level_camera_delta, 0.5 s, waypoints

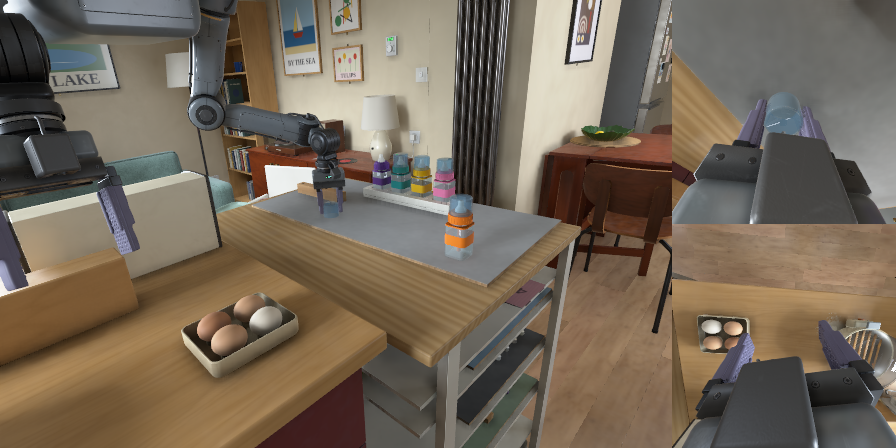R -275 157 351, 23 94 -25, -55 -9 -83, 94. L -44 398 1137, 0 100 0, 99 0 11, 48. Base. Camera 436, -3 37 93, 100 7 0

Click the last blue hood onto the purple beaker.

R500500500 L602397604500500500490
